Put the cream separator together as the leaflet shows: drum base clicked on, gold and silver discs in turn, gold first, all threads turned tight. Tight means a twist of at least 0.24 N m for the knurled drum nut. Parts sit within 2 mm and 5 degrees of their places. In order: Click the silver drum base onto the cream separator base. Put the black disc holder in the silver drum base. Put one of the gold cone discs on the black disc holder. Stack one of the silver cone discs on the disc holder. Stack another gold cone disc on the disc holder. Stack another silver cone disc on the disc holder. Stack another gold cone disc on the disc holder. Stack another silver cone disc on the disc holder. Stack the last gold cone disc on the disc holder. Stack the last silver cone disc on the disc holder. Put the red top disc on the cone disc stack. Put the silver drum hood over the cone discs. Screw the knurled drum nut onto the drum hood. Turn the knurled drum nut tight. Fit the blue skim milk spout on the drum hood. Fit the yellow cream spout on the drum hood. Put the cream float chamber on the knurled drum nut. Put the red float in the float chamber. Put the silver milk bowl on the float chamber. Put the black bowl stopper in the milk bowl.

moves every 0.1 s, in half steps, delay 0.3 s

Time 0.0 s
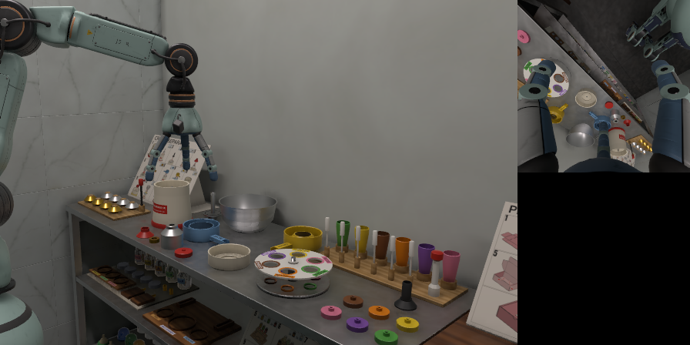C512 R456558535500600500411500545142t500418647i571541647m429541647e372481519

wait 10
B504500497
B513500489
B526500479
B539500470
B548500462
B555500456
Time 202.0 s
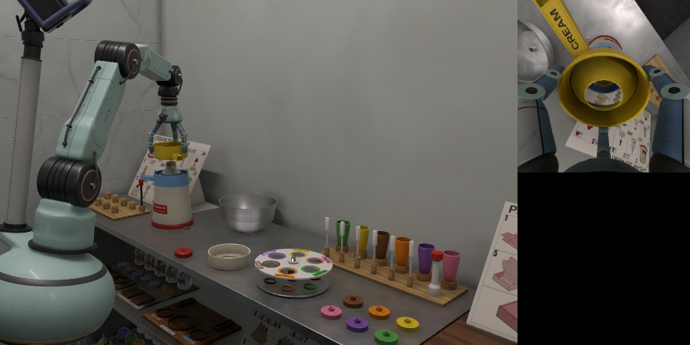C512 R420569696500600500418500557118t500433648i558533648m441533648e400494612

hold
R500516502500498502500
R500532506
R500548504
R498556502
R500548500
R500534500
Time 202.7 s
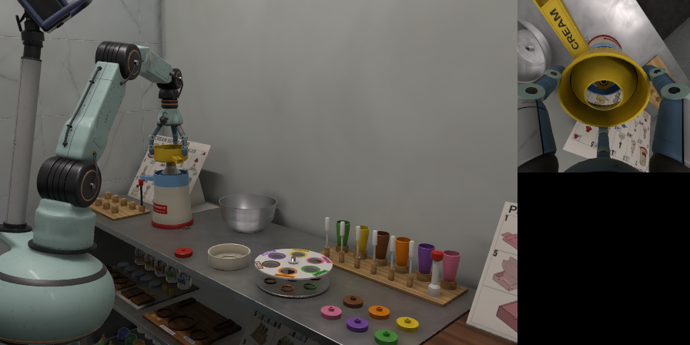C512 R420574697499600500418500557118t500433648i558533648m441533648e400496614

R500522498
R500510500
R500502500
hold
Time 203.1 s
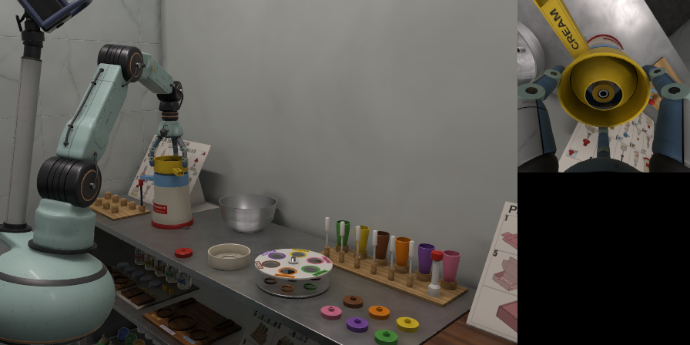C512 R420584697499600500418500557118t500433648i558533648m441533648e401497616

hold
R500500498
R500502498t500520501i472485500m529484500
Rt500507501i490495502m510495502
Rt500499500i501500500m499501500
Rt500497500i503501500m497502500
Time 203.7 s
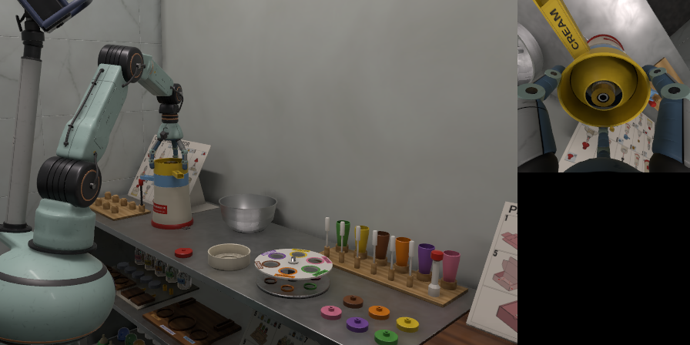C512 R420584696499600500418500557118t500433648i558533648m441533648e401497616

Rt500495500i504502500m496502500
Rt500491499i507504500m493504500
Rt500493499i505503499m496503499
Rt500497499
R502498500i500501499
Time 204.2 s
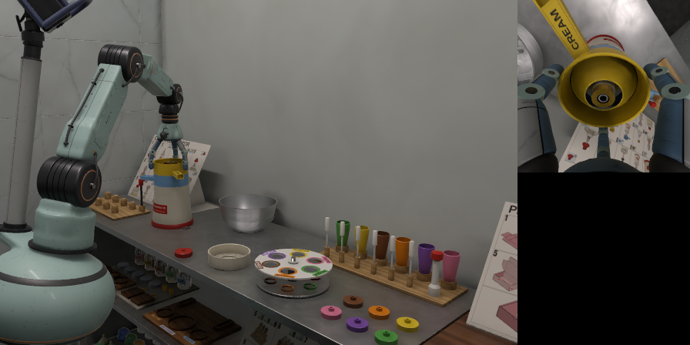C512 R420585696500600500418500557128t500428648i563535648m437536648e401497615

R502484500
R500466500t500497500i503502500m497502500
R502440496500508500500i503502500
R508422486500516498500
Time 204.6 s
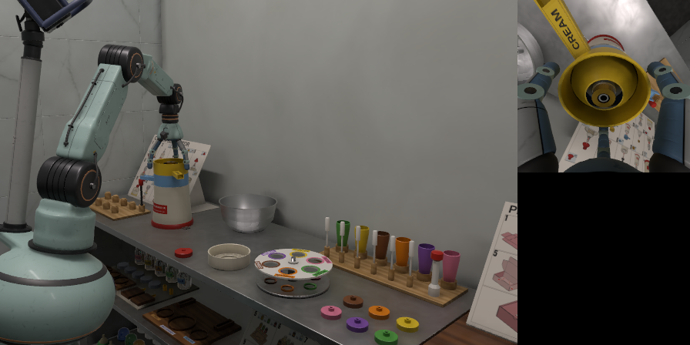C512 R420583696500600500418500557137t500424647i566538647m434538647e401497615

R524436460500524500500
R540468434500528500500
R550502420500526500500
R550530418500522500500
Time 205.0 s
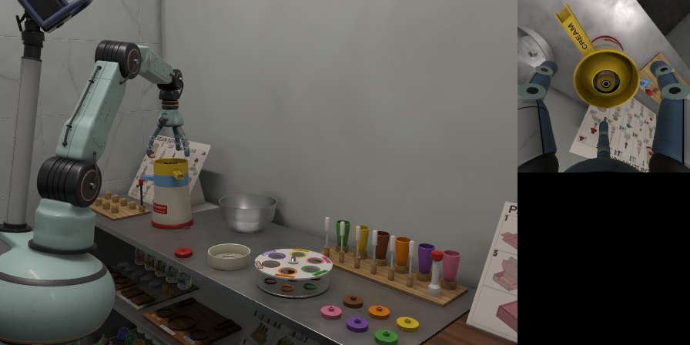C512 R422569692500600500424500565142t500420647i569540647m431540647e400493609

R548544420498518500500
R546548422498518500500
R546550424500518500500
R546550422500518500500
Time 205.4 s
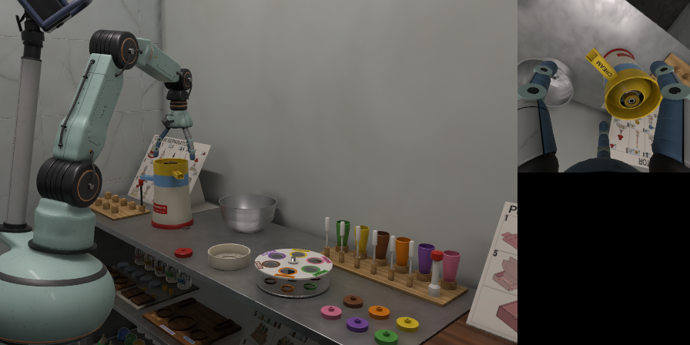C512 R434574675500600500437499578142t500420647i569540647m431540647e401487597

R546548422498518498500
R546550424498518498500
R548550424498518498500
R548550424500518500500
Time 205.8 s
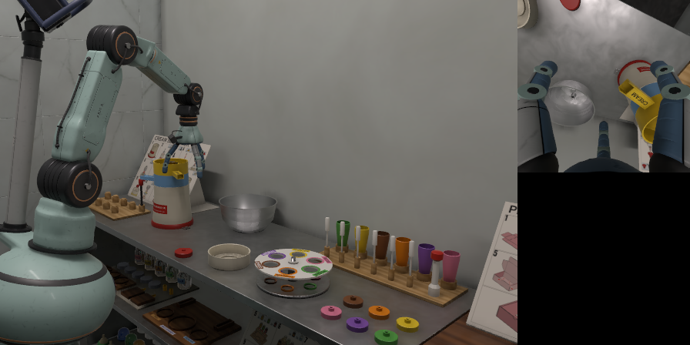C512 R444585658499600501449499586142t500420647i569540647m431540647e402485591

R546550422500518500500
R546550424498518498500
R546550424498518498500
R546550424498518498500
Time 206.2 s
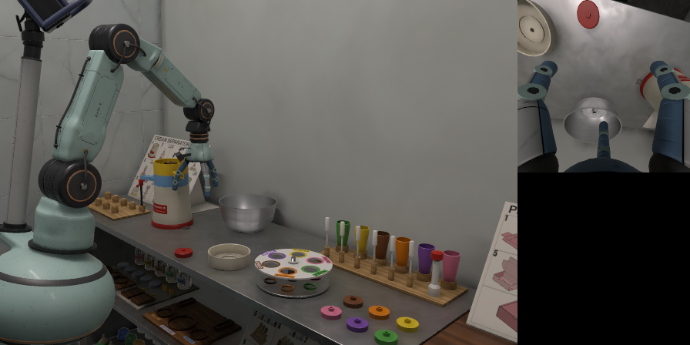C512 R454597641499600501461499592142t500420647i569540647m431540647e405485588

R546550424500518498500
R546548424500518500500
R546548422498518500500
R546550424498518498500
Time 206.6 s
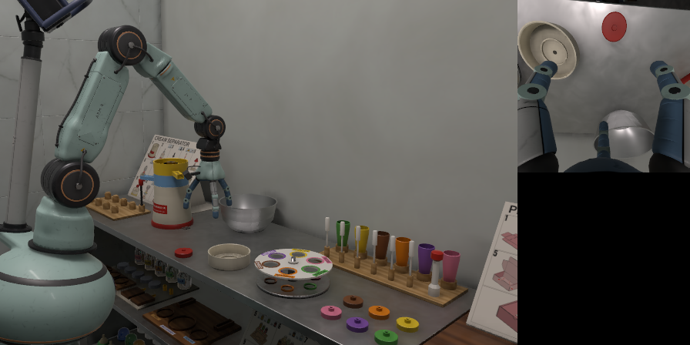C512 R465608624500600501474499597142t500420647i569540647m431540647e412487587

R542546430498516498500
R538540440498514498500
R528528456500510498500
R516518472500506500500
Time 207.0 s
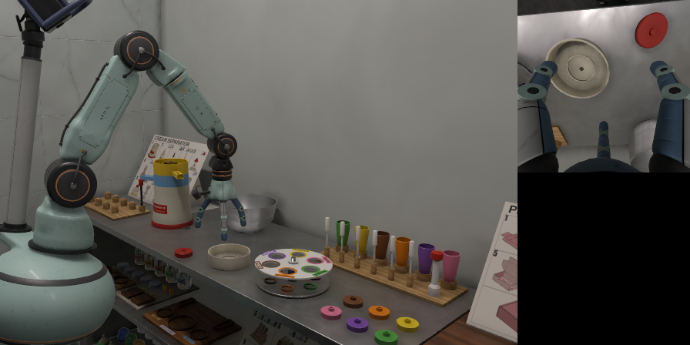C512 R475619607499600501487499599142t500420647i569540647m431540647e421491586

R508510486
R504504496
hold
R500500498
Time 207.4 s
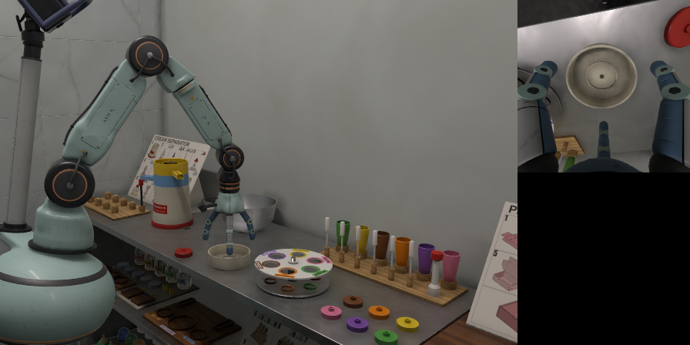C512 R479623600499600501493499600142t500420647i569540647m431540647e426493585

hold
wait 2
R498510498
R496522494
R498534494
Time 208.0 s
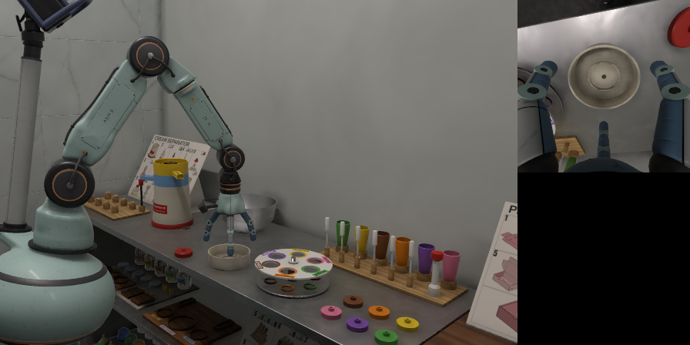C512 R479623600500600500493500600142t500420647i569540647m431540647e427493585

R500542496
R498536498
R500520500500502498500
R500510500
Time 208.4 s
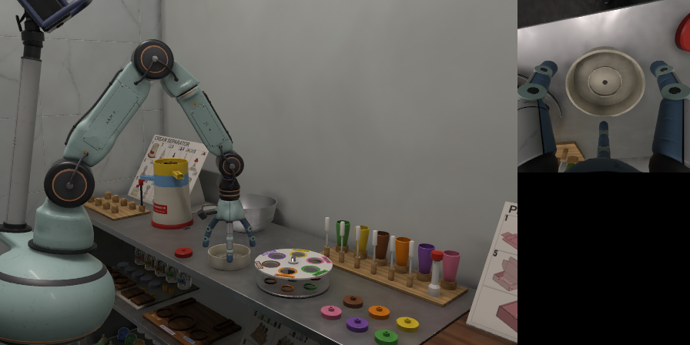C512 R479629599500600500492500600142t500420647i569540647m431540647e429495586

R500502500500500500500
hold
R500500500t500505500i495497500m504498500
Rt500511500i490494500m510494500
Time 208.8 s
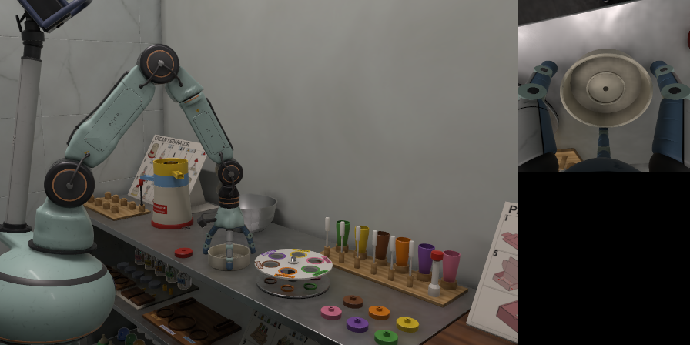C512 R479633599500600500493500600142t500420647i569540647m431540647e433498587

Rt500511499i491495499
Rt500508499i492496499m508495499
Rt500501500i500501500m499501500
Rt500502502i490494502m510495502
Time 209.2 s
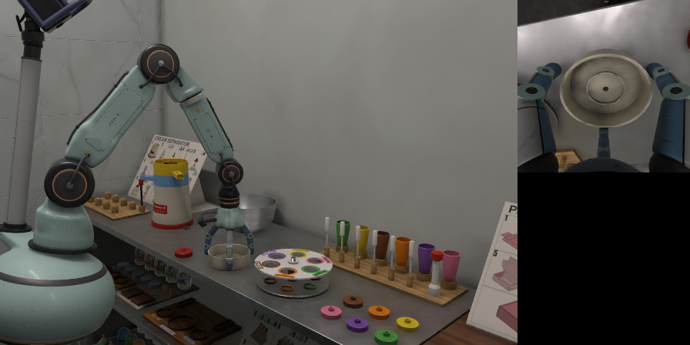C512 R479633599500600500493500600124t500430647i561535647m439535647e433498587

Rt500514503i474485502m526486502
Rt500527502i460477498m540477498
Ri461479497
Ri462480497m538480497
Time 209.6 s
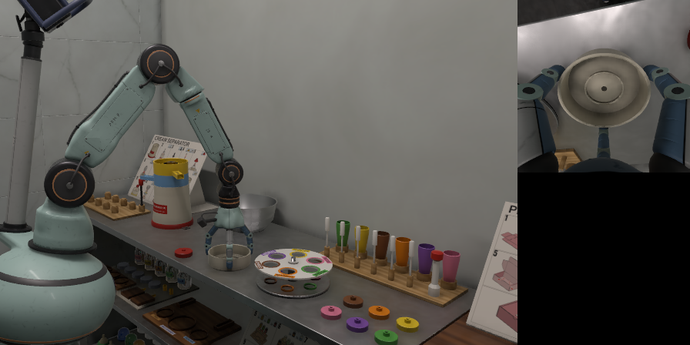C512 R479633599500600500493500600119t500432648i559533647m441533648e433498587

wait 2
R500486500
R498468502
R496440506
R492416512
R486404524
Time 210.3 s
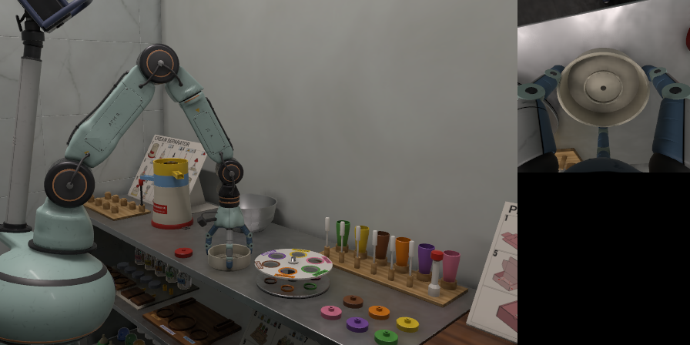C512 R479631599500600500493500600118t500432648i558532647m442533648e430496586

R480406536
R472412550
R466416560
R460426568
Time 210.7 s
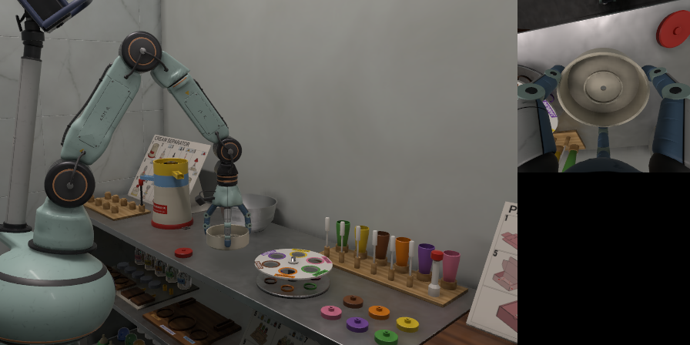C512 R476613603500600500493500600118t500432648i558532647m442533648e416487583

R456436574
R454442580
R452448584
R450456588m538479497
